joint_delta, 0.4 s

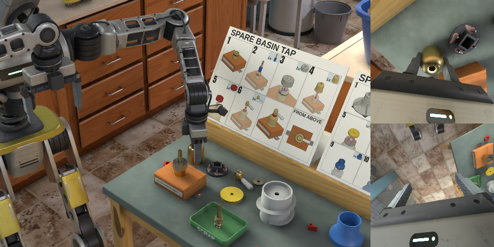R joints 121 16 -86 98 -59 98 -95, 341 -6 341, 0 0 -100, 0 100 0, 110. L joints 80 88 -102 111 81 -70 -93, 331 425 29, 0 0 -100, 89 -46 0, 50. Torso joints 395. Base. Camera 1459 -408 1052, -69 48 -55, 57 82 0

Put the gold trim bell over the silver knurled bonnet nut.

R500501500500500500500500 L531511545526527427526490
